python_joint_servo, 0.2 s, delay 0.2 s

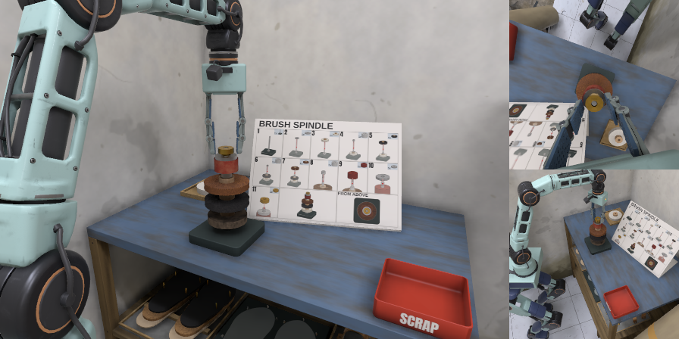R joints -38 19 -16 76 5 86 146, 476 217 247, 0 0 -100, -83 56 0, 49. Torso joints 238. Base. Camera 22 -424 443, 61 72 -31, 76 -65 0
arm.servo_j([-0.663, 0.324, -0.284, 1.320, 0.086, 1.509, 2.551])
arm.gripper.move(0.049)
torso.move(0.238)
base.move(0.000, 0.000, 0.000)

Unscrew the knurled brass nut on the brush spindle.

arm.servo_j([-0.668, 0.325, -0.290, 1.319, 0.088, 1.510, 2.621])
arm.gripper.move(0.031)
